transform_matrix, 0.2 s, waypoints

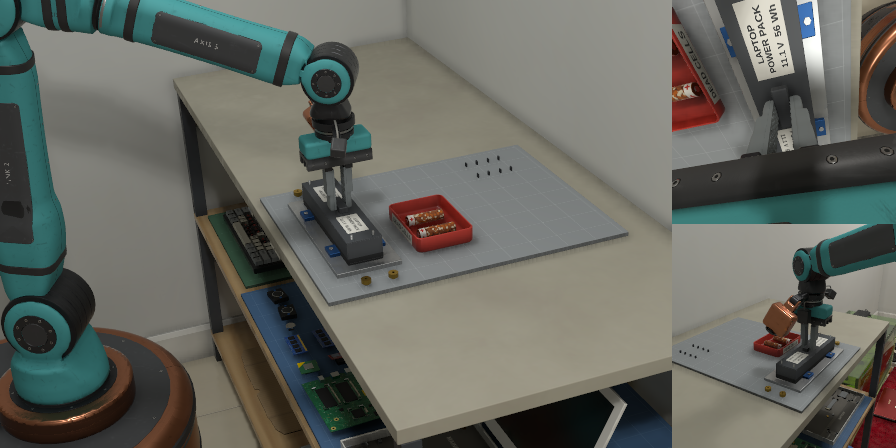R 605 -114 72, 0 0 -100, -97 -25 0, 15. Camera 541 -1786 898, 3 89 -46, 100 -7 -7
matrix: 0.247 -0.969 -0.004 0.605 -0.969 -0.247 0.000 -0.114 -0.001 0.004 -1.000 0.072; gripper: 0.015

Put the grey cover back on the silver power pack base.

matrix: 0.247 -0.969 -0.002 0.605 -0.969 -0.247 0.001 -0.113 -0.001 0.002 -1.000 0.072; gripper: 0.030
